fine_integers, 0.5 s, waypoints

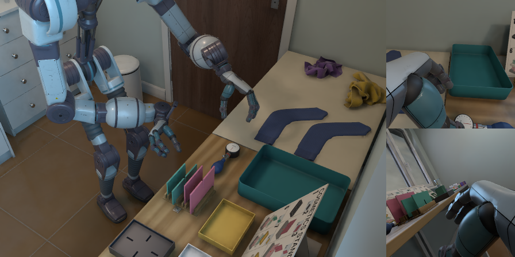R 422 17 680, 94 -16 -31, -3 -92 40, 56, tips 21 20 153, 34 96 155, 9 97 155. L 618 183 878, 29 -45 -84, -86 -51 -2, 72, tips 21 -12 153, 30 -104 155, 6 -104 154. Camera 1277 -725 1769, -53 54 -65, 72 70 0
42227,1722,68042,22719,2968,15884,5643,2129,1952,15314,3355,9589,15482,931,9680,15487,61781,18345,87844,24169,-13962,7220,7241,2116,-1163,15288,2990,-10449,15485,572,-10440,15425

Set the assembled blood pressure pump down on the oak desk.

done
